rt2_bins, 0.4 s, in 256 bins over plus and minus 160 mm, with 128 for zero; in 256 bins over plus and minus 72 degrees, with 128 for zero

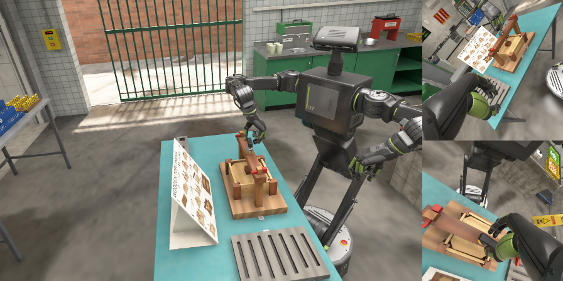R 457 -94 275, 27 -20 -94, -76 55 -34, 28, tips 15 26 125, 23 69 125, 6 68 126, -10 40 66, -21 39 60. L 403 381 310, 1 0 -100, -50 87 -1, 19, tips 15 -30 125, 24 -64 126, 6 -64 125, -10 -41 66, -22 -39 59. Base. Camera 1234 695 903, -50 -71 -49, -80 60 -6

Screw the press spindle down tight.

0 130 129 121 128 127 83 210 128 128 127 128 123 128 128 122 128 128 128 128 128 128 128 128 128 128 128 128 128 204 128 128 128 128 128 128 128 128 128 128 128 128 128 128 128 128 128 128
